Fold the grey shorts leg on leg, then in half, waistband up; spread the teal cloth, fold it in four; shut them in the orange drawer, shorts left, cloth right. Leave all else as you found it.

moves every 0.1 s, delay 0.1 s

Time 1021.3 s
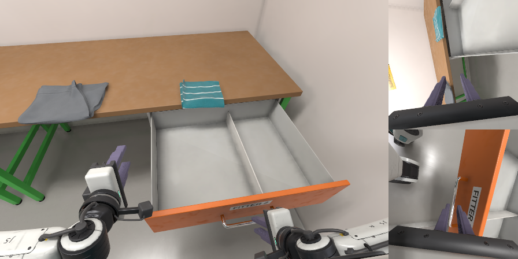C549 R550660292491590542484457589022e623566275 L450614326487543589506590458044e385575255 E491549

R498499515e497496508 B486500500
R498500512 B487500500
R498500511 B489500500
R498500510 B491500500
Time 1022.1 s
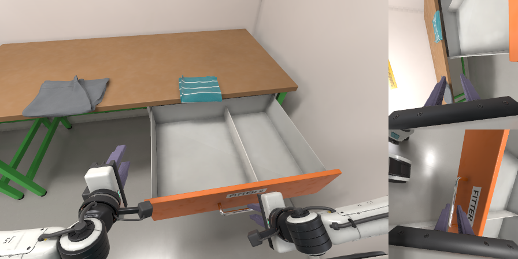C549 R549659302491590542484457589022e622564280 L450613326487543590506591458044e385575256 E491549

hold
hold
hold
R499491499496501499500 L501499501500500500503
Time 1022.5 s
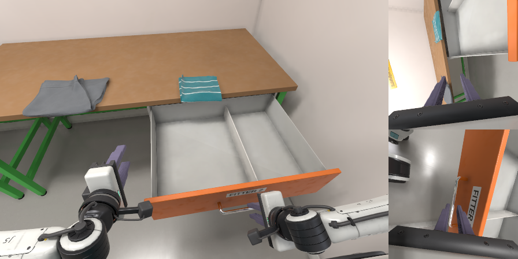C549 R549659303491590542484457589022e622563280 L450613326487543589506590458044e385575256 E491549

R498482498493501498500 L502499502500501500507
R497478498492501498500 L502499502
R496478498491501498500 L502500502501501500510
R495477498490501498500 L503499502
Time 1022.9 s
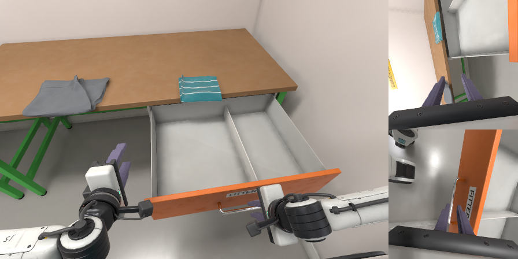C549 R548654302493593536484463592022e622560282 L450613327487543590506591458051e385575256 E491549

R494476498490501498503 L503499502500501500500
R491473499492501498500 L504498503500501500500
R489471500495501498507 L504498503
R486468501497501499500 L504499503501501500500
